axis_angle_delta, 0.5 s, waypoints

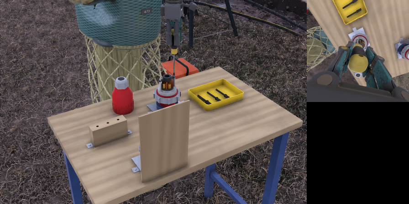R 617 -137 319, 0 1 -100, 69 -73 -1, 31. Base. Camera 1723 -943 913, -71 45 -54, 55 84 -2

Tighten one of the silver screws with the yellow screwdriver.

position: -0.1 -0.1 -0.2; rotation: 0.00 0.01 -1.00 59.3; gripper: 2.2
base: 0.0 0.0 0.0
